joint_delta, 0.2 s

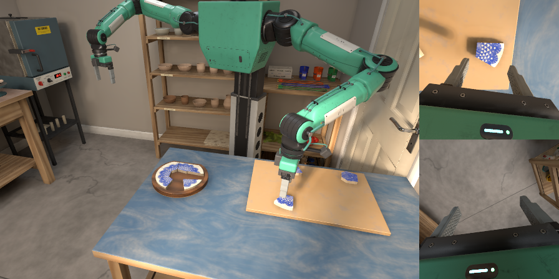R joints 5 104 -24 110 97 -68 15, 420 -571 241, 0 0 -100, 0 100 0, 110. L joints 51 67 -70 93 74 -74 -55, 542 469 82, 0 0 -100, 99 15 0, 72. Torso joints 800. Base. Camera 1214 635 611, -72 -50 -48, -56 83 -1

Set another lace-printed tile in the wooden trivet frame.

R499500501500500499500500 L497507501498503503491500 B500500500
